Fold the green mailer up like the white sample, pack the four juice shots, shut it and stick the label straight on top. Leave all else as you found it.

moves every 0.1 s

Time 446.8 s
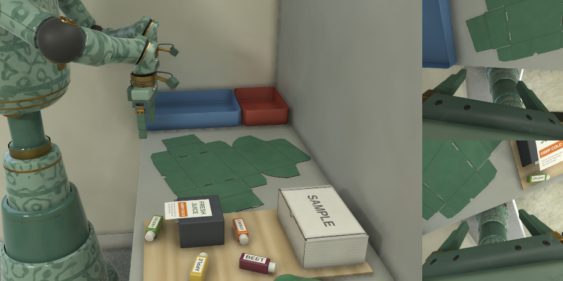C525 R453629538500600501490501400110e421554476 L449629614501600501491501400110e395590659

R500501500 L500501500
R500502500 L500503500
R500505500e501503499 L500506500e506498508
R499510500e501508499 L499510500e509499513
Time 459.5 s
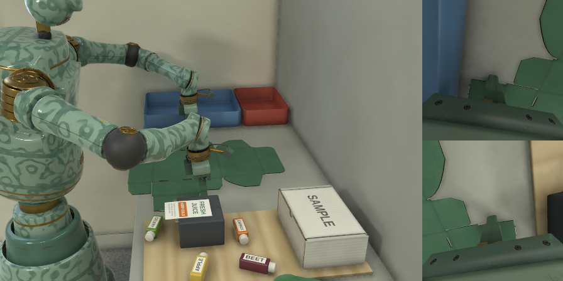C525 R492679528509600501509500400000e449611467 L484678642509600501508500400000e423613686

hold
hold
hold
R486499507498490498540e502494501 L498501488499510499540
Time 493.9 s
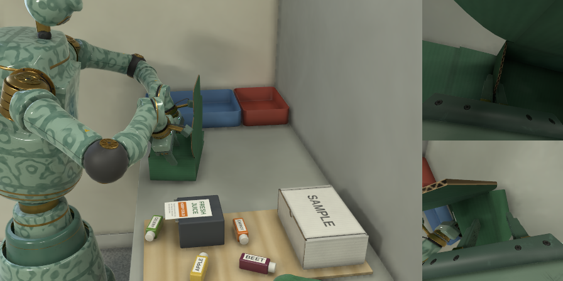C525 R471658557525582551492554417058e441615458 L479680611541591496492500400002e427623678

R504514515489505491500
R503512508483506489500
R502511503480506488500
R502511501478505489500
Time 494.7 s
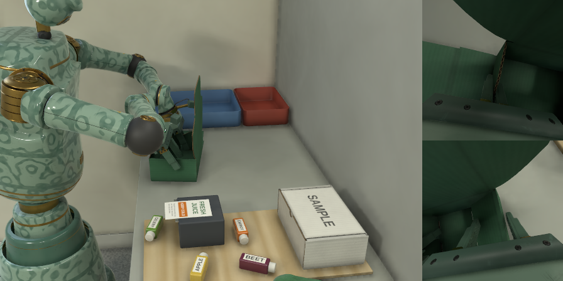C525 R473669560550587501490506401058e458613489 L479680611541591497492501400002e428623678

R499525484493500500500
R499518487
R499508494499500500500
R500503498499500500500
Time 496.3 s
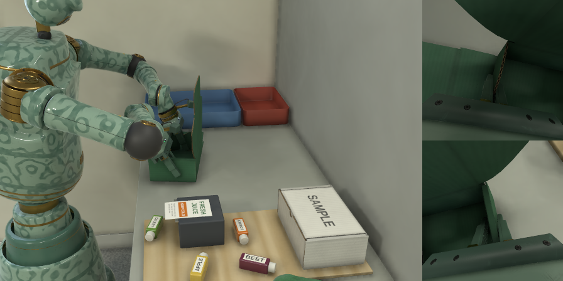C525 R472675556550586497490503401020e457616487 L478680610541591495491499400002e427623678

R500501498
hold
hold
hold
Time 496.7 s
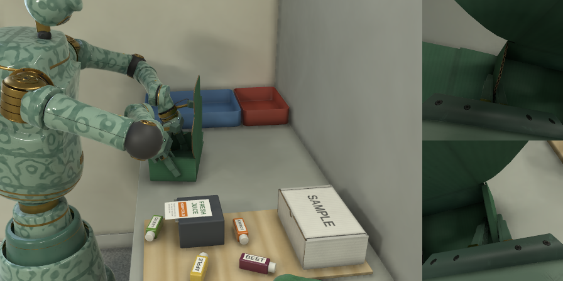C525 R472675556550586497490502401020e457616487 L478680610541591495491499400002e427623678

R500500498497500501509
R500499498
R500498497
R499497497497500500497
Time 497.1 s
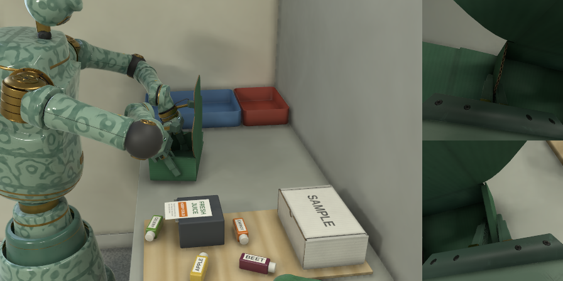C525 R473674556550587497490502401019e457615487 L478680610541591494491498400002e427623678

R500496497497500500496
R500496497498500500509
hold
hold
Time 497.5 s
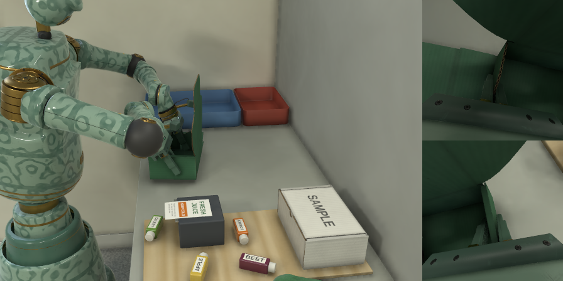C525 R473673556550586496490501400019e457614487 L478679609541591493490497401002e427623679

hold
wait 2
R497503500499499502531
R495508502499499505500
R496511501500499508500
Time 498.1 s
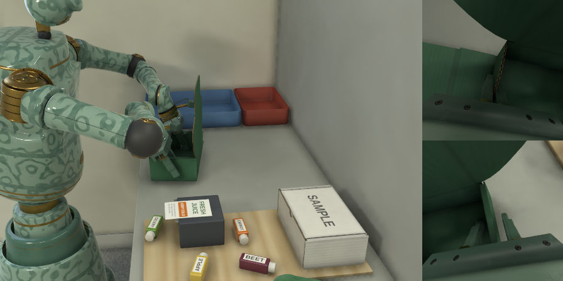C525 R471675556547588496491500400051e457615488 L479680610541591497491500400002e427623678

R499512500501499510500
R499510499501500508500
R499507499500500504500
R499504499
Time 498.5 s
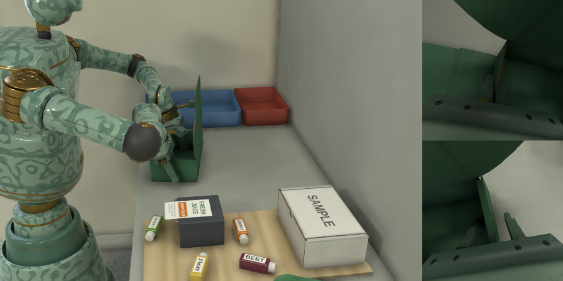C525 R471678556538593497492500400050e456617486 L479680610541591497492501400002e428623678

hold
hold
R500501500
hold
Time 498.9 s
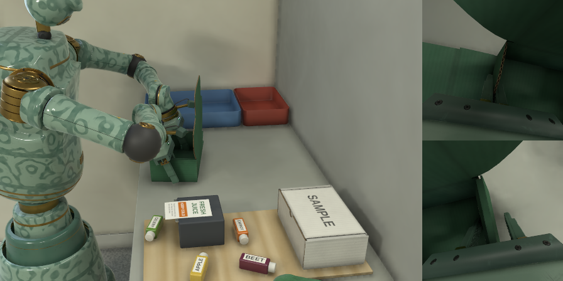C525 R471679556537593497492500400050e456617486 L479680610541591497492500400002e428623678

hold
R500501499500500500460
R500501499500500500460
R500501499500500500466
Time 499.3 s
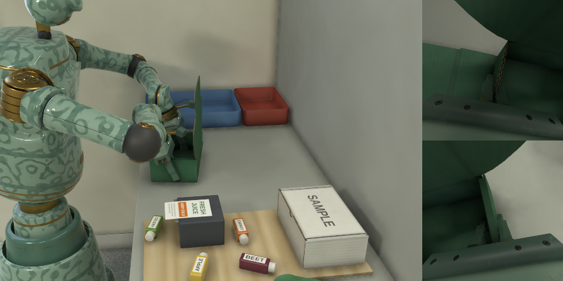C525 R471678556537593498492501400018e456617486 L478680610541591496491500400003e428623678

hold
hold
R500500499
R500499498
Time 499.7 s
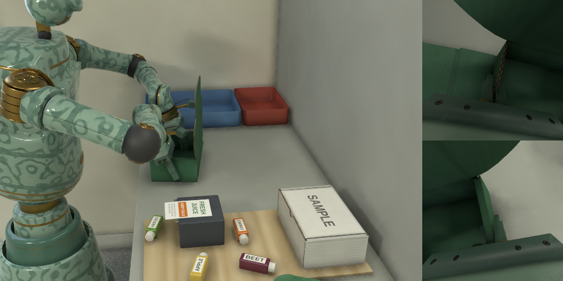C525 R471679556537593498492501400009e456617485 L479680610541591497491500400002e428623678

R500498498
R500498499
hold
hold
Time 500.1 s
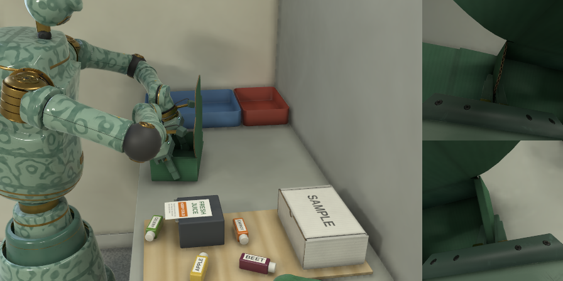C525 R471678556538593497492500400009e456616486 L479680610541591496492499400002e427623678

hold
R502501499500501493508
R504503499499501486500
R505506499499500487508
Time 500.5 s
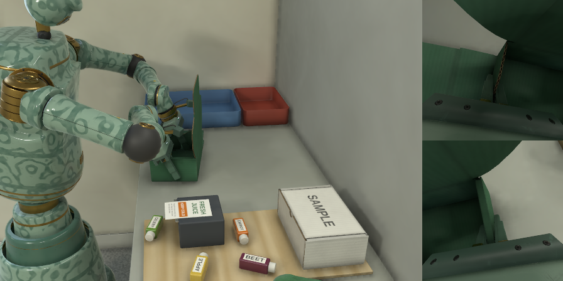C525 R472678556546589497493500400009e456617486 L479679610543590497491501400002e427623678

R503510499
R501513499499501496508
R500513498
R499513498
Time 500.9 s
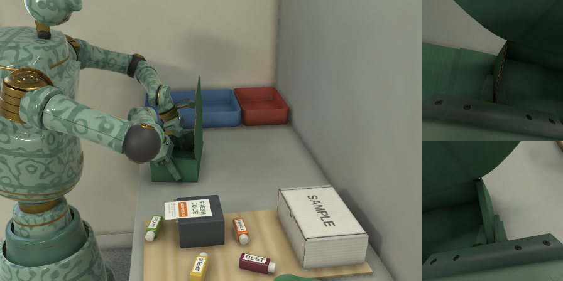C525 R473678556547588497493500400010e456618486 L479680610541591497492500400002e428623678

hold
hold
R499513498499501496518
hold
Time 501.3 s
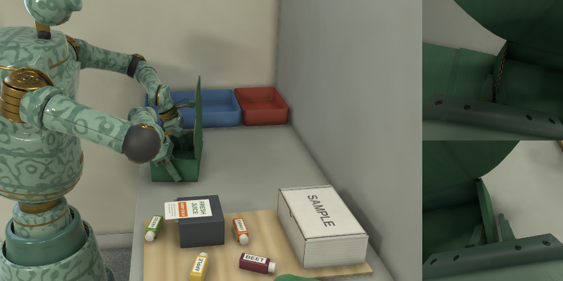C525 R473678556547588497492500400028e456618486 L478680610541591497492500400002e428623678

hold
hold
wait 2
R500509499
R499504499
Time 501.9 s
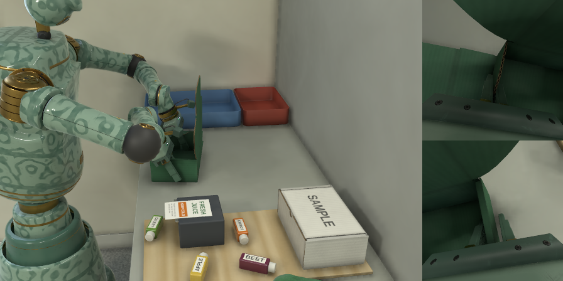C525 R473678556546589496492500400028e456618486 L478680610541591497492500400002e428623678

R500498499
R499492499
R500490500
hold
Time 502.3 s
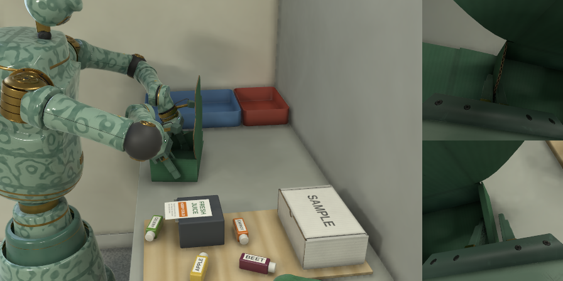C525 R472675555549587496492500400028e456616487 L479680610541591497492500400002e428623678

hold
hold
R500501500500500500472 L500501500501500499522
hold
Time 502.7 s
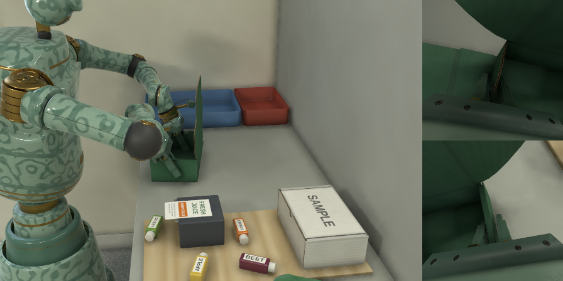C525 R473675555549587496492500400009e457616487 L479680610542591498492501400024e428623678

hold
hold
L498493500500500502500
L495478501500500506500
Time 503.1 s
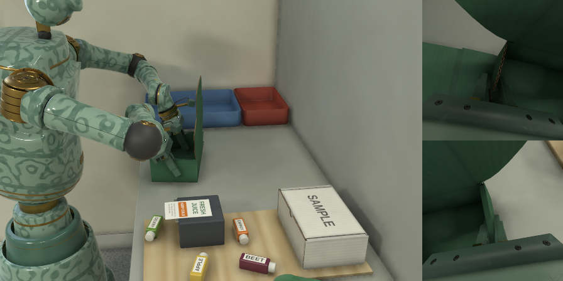C525 R473675555549587496492500400009e456616487 L478677611540592498492501400024e428622678

L494462503500499509500
L494451505500499512500
R506501497500499499500 L501455514494498512500
R519501494500497500500 L513471529485496509500
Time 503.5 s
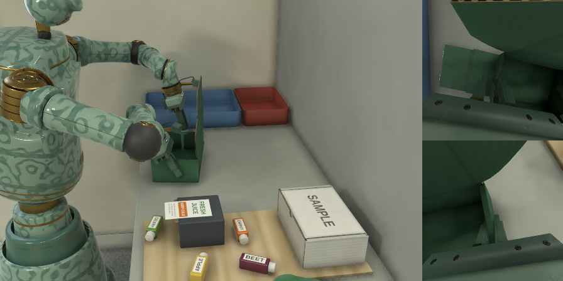C525 R474675554550587497493500400009e456616486 L478659615525596493494494400024e430610680

R530501491501496500500e496494482 L524486542477494505500
R536501489501495500500e495493480 L529493547474494503500
R539500487501494499500e495494480 L528497549476494502500
R540500486502494499500 L523502550479494501500
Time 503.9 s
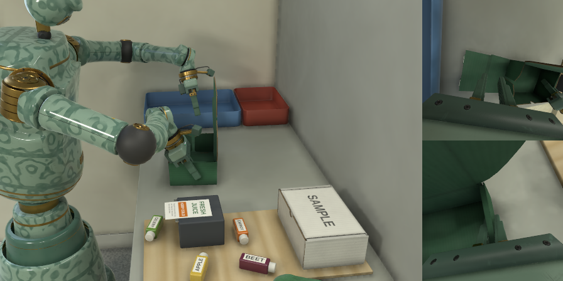C525 R490675549550587502502501400009e454614478 L490656634521590462504461408024e417611691

R535500488504495500500 L515509547485496500500
R527500490507496501500 L506514539492498500500
R517500492510498501500 L500514526
R508501494512499500500 L498509511
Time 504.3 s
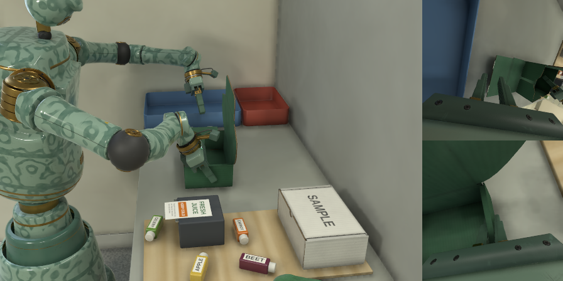C525 R500675545548586514506513401009e450614471 L493661649522586453507451413024e411614694

R502501496512500500500
R499501497510500501500 L499501500
R499500498508500501500
hold
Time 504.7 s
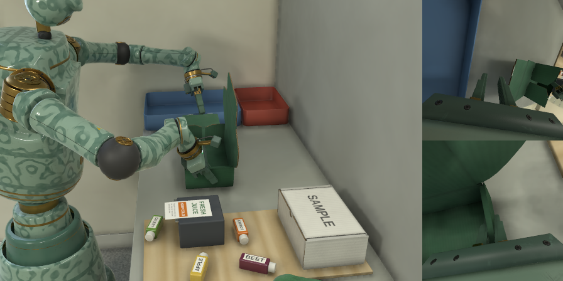C525 R500675544548584525506526404009e446616464 L492661649522586454507451413024e411614694

hold
hold
L503514491
L506527481499501500500
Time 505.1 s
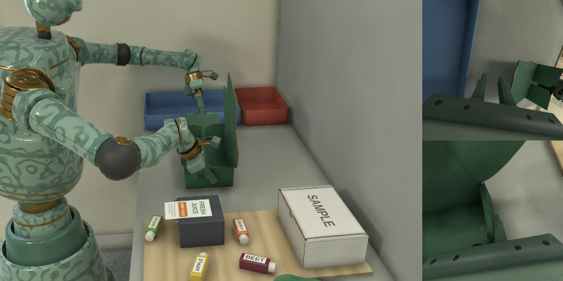C525 R500675544548584525506526404009e446616464 L493664646522586453506451413024e412615694

R500501500 L506532475
L505525475
R499500501499500500500 L503504481500500500500
R499501501498500500500 L501482486
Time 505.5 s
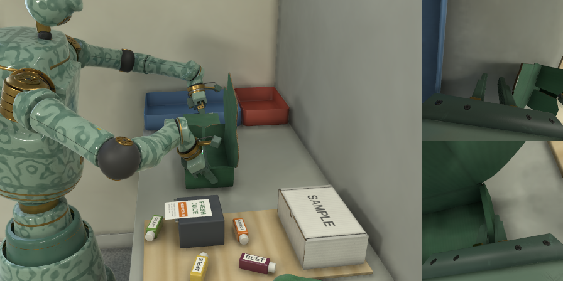C525 R500675544548584524506524403009e446616464 L495670637521585453506450413024e416620689

R499501502495500499500 L500473487
R499501502492500499500 L500477485
R500501502490500499500 L501484481
R500501502488500499500 L501491476
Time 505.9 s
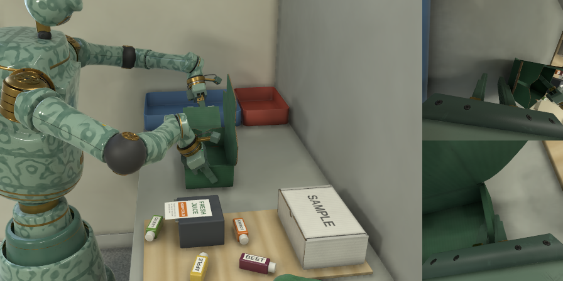C525 R500675545549586514506513401009e449615469 L495661630521585453506450413024e418617689

R499502503488500498500 L499496471
R499502503490500498500 L496499471
R500502501494500500500 L496500481
L498501492
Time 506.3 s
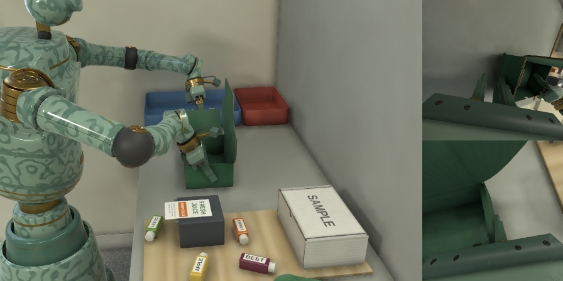C525 R500675546550587504507501400009e453614475 L494660621521585453506451413024e422617686

hold
hold
L500495488500500500534
L501490477
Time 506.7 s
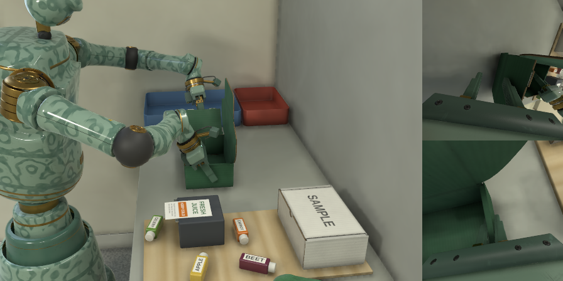C525 R500675546550587504507501400009e453614475 L494659618521585452506450413058e422617685

L502489469
L503491468
L503497467497500500500
L504504467495499499500
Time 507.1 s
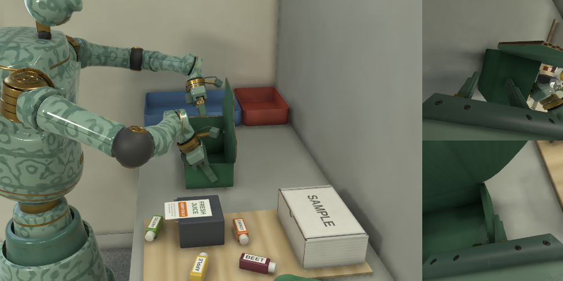C525 R500675546550587505507502400009e453614475 L495657605521585451506449414058e429616680

L505511470496498496500
L506516476501497493500
L505516485509496491500
L503512493516495490500
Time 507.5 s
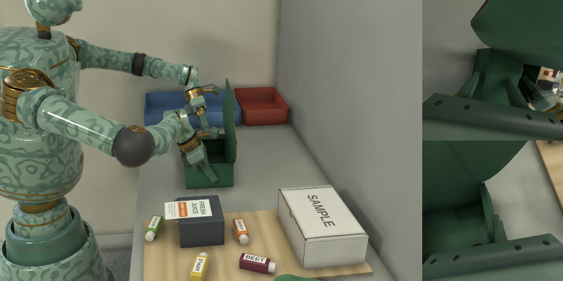C525 R500675546550587503506500400009e453614475 L497662596532585457505453412058e432620674

L502510497520494490500
L502511499522495490500
L502513500522496491500
R499501501 L501514502522498493500
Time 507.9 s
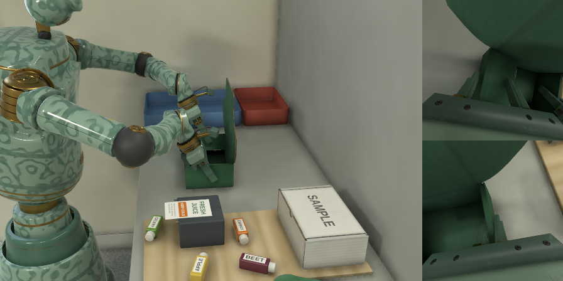C525 R500675546550587503506501400009e453614475 L498666595547587486507481402058e437619668

L500519507520499496500
L499525511517500500500
L496529513509500508500
L494528511503500513500e502500497
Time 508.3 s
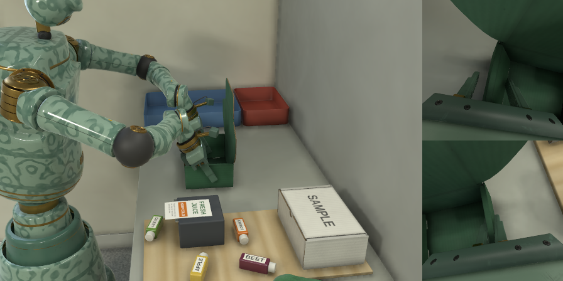C525 R500675546550587504506501400009e453614475 L497675599543590503507500400058e440620661

L495518507500500510500e501498499
hold
L499502500
hold
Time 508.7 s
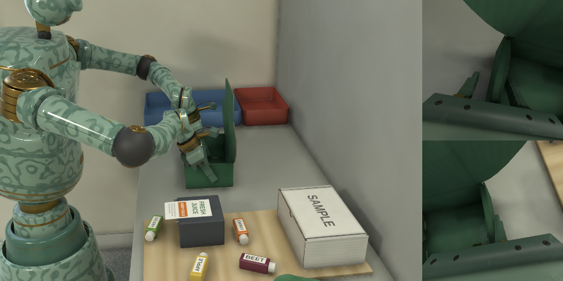C525 R500675546550587504506501400009e453614475 L496678600538593503507500400058e440620661

L500501500500500500460
L500501501500500500460
L500501502501500500460
L500502507502499500471
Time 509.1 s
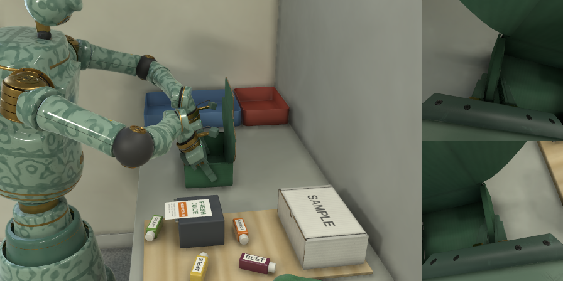C525 R500675547550587505507502400009e453615475 L496678599538593500507498400024e440620661

L500504505
L500503505
hold
L500501505
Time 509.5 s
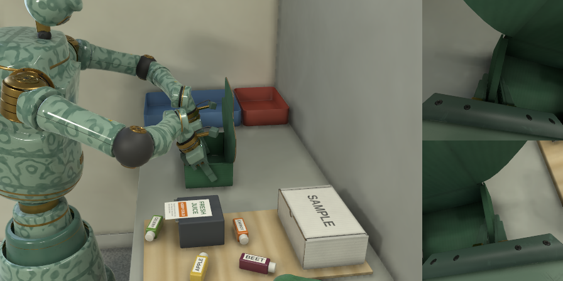C525 R500675547550587505507502400009e453614475 L496678600538593500507497400020e440620662

L500500504
hold
hold
hold
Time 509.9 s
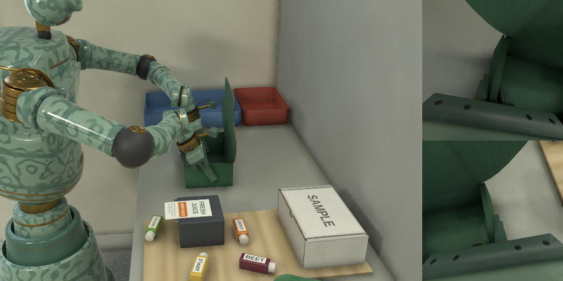C525 R500675547550587505507502400009e453614475 L496677600538593500507498400017e440620662

hold
L501503502503500500526
L501505502
hold
R500502500500500500500 L500502500
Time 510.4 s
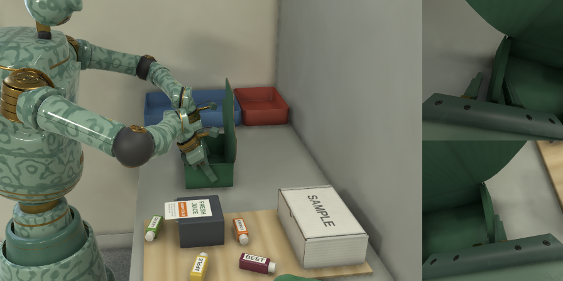C525 R500675546550587504507501400009e453614475 L496678600537593502507499400043e440620662

L500501500
hold
hold
L500501500501500500460
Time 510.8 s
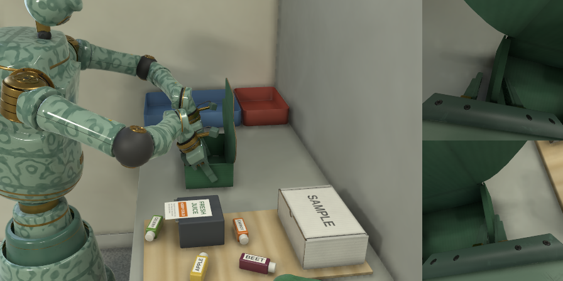C525 R500675546550587504507501400009e453614475 L496678601538593503507500400043e440620661

L500501500500500500460
L499501500500500500465
hold
L500501501
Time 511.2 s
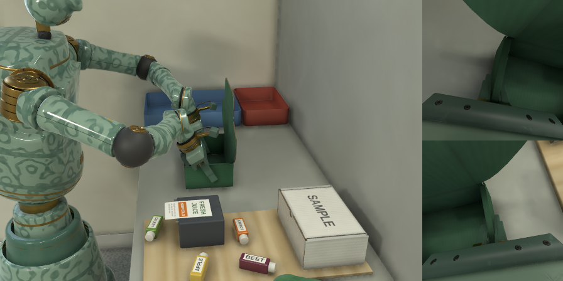C525 R500675546550587504507501400009e453614475 L496678601537593503507500400009e440620661

L500500501
L500499501
L500498501
hold
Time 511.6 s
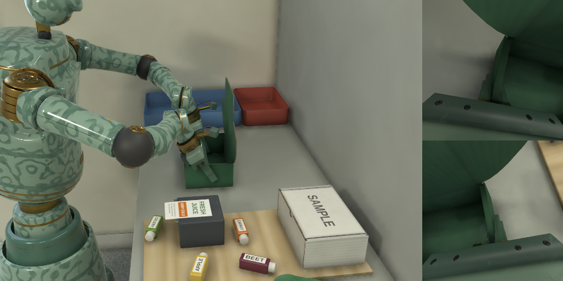C525 R500675546550587505507501400009e453614475 L496678601537593504507501400008e440620661

hold
hold
L503501501500500492508
L505502501501500485500
L505505501502500486508
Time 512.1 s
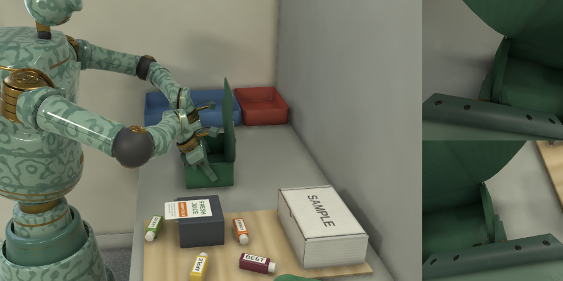C525 R500675546551586505507501400009e453614475 L497678601544590503507500400009e439621662

L502511501
L500513501500500496508
L499515501
L499515501501499497500
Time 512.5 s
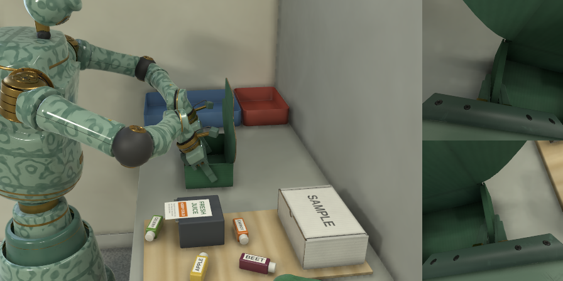C525 R500675546550587504507501400009e453614475 L498678601548588503507500400010e439622663

hold
hold
L499514501501499497519
hold
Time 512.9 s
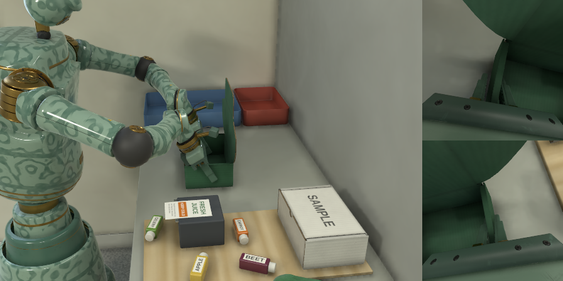C525 R500675546550587504507501400009e453614475 L498678601548588504507501400028e439622662

L499514501
hold
L499513501
L499508501
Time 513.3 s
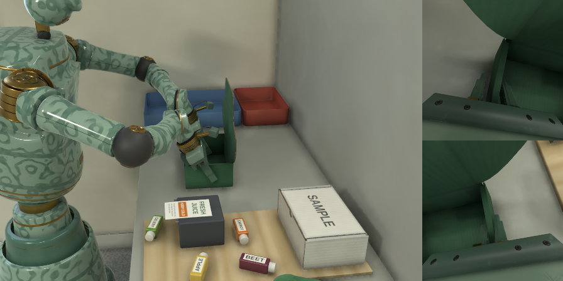C525 R500675546550587504507501400009e453614475 L498678601547588504507501400028e439622662

L499502501500500496500
L499496500
L499492500
L500493500
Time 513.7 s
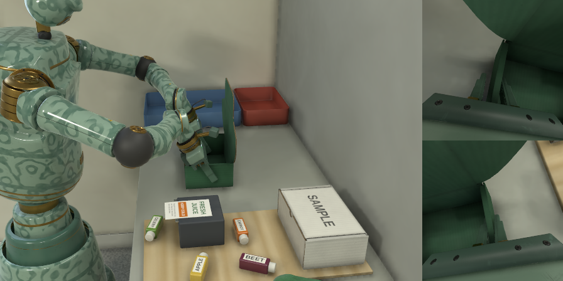C525 R500675546550587504507501400009e453614475 L497676601549587504507500400028e439621663

hold
hold
L500501500
R500501500500500500521 L500501500500500500515
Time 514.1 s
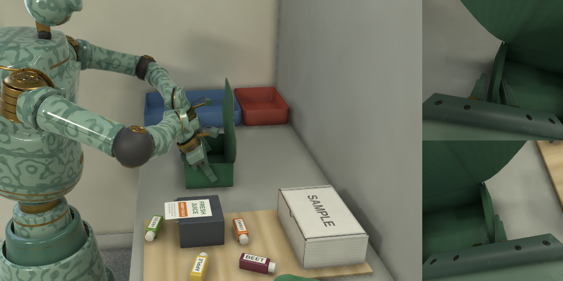C525 R500675546550587504507501400009e453614475 L497675601550586504507500400028e439621663

hold
hold
hold
R499498500500500501500 L499498500500500501500
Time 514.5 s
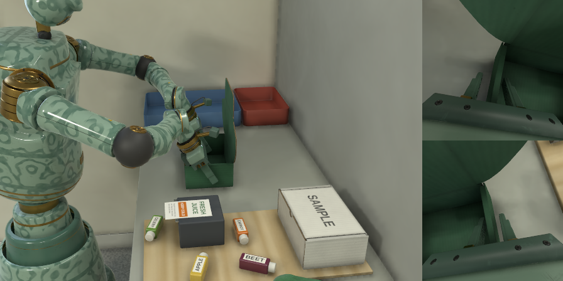C525 R500675546550587504507501400030e453614475 L498675601550587504507500400043e439621663

R497484499499500506500e504482500 L498484500500500505500
R495467497498499512500e506469500 L496467501499500511500
R494452490497495517500 L494452503498504515500
R493447478495490520500 L493447507498511515500
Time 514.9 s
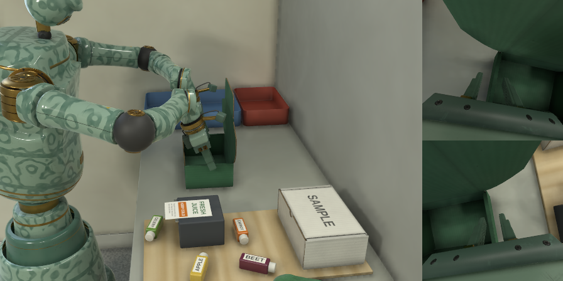C525 R498660543533594504512500401030e454604474 L496659602536593501503500400043e441612664

R494460457494479518500 L495459514497524507500
R495478439495469514500 L499476522495537499500
R496491429496467510500 L500487526493543494500
R496495426496468508500 L501488527493544492500
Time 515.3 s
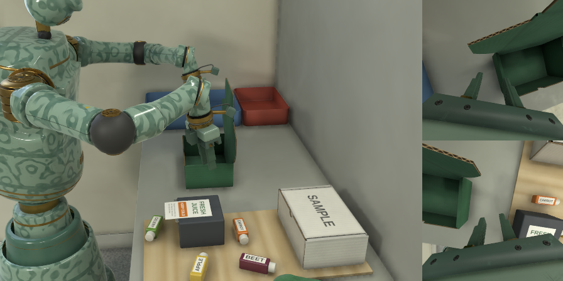C525 R496650518513599506551498414030e445598459 L496649611531592477453494412043e434610676

R495498426496472506500 L501488527493544492500
R494499426497475503500 L503489526493544492500
R494500425498477502500 L515492522493544491500
R494501425499477502500 L527495518494543491500
